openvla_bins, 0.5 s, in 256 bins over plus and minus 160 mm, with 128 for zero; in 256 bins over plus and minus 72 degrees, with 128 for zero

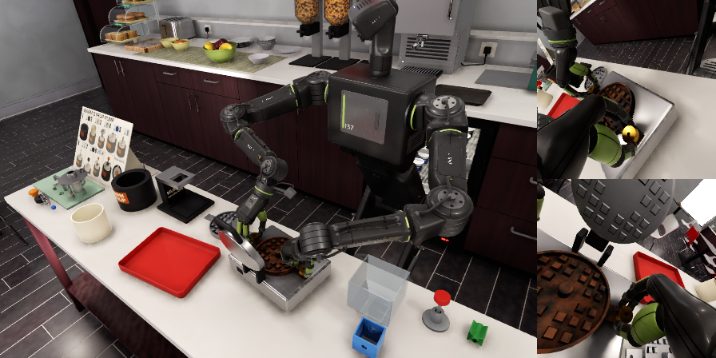R -42 177 1099, 9 83 55, -82 38 -44, 20, tips 16 29 124, 24 63 125, 6 64 124, -10 40 63, -21 39 57. L 97 245 965, 10 84 53, 38 46 -80, 20, tips 14 -31 124, 24 -65 125, 6 -65 124, -10 -41 63, -21 -39 57. Base. Camera 1626, -8 -83 -54

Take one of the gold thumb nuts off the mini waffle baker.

128 127 127 120 60 85 12 128 128 128 128 128 128 128 127 128 128 128 124 128 129 125 128 127 128 121 59 85 13 128 127 127 128 130 128 128 129 128 128 128 125 128 127 126 128 128 128
